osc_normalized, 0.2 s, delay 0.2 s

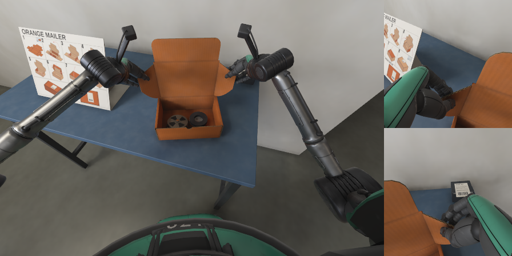R 583 -189 210, 42 48 -77, 76 -64 1, 0, tips 16 39 124, 25 50 124, 5 51 125, -13 51 122, -27 49 109. L 595 119 209, 38 -51 -77, -81 -59 -1, 0, tips 15 -39 124, 21 -51 126, 5 -51 125, -13 -52 122, -28 -49 110. Base. Head -5 50. Camera 106 -7 549, 59 -6 -81, -9 -100 1

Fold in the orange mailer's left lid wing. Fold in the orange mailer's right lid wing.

[-0.036, 0.065, 0.000, -0.005, -0.001, -0.106, 1.00, 0.000, 0.000, 0.000, 0.000, 0.000, 0.000, 0.000, 0.000, 0.000, 0.000, 0.000, 0.000, 0.000, 0.000, 0.000, -0.042, -0.067, 0.003, 0.006, 0.000, 0.107, 1.00, 0.000, 0.000, 0.000, 0.000, 0.000, 0.000, 0.000, 0.000, 0.000, 0.000, 0.000, 0.000, 0.000, 0.000, 0.000, 0.000, 0.000, 0.000, 0.000, 0.000]
